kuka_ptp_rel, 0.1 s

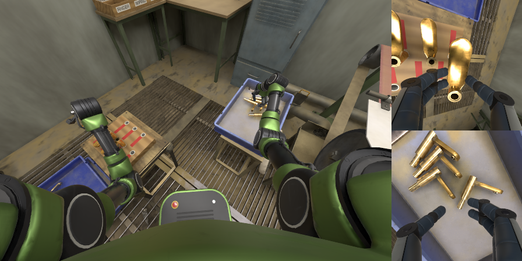R joints 24 42 63 23 -74 128, 721 -482 612, 4 -17 -99, -91 -41 3, 40, tips 0 -29 146, 12 28 146, -12 28 146. L joints 23 17 120 -26 -79 -160, 551 494 732, 24 29 -93, 57 73 38, 29, tips 0 24 145, 12 -23 146, -12 -22 146. Torso joints 292. Base. Head -4 58. Camera 103 -5 1283, 53 -4 -85, -7 -100 0

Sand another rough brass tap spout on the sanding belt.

R: PTP_REL {A1 0.44, A2 -0.03, A3 -0.34, A4 -1.54, A5 0.70, A6 3.83}
R: GRIP(39.8)
L: PTP_REL {A1 1.34, A2 0.55, A3 -0.32, A4 1.43, A5 -1.05, A6 -0.76}
L: GRIP(13.4)
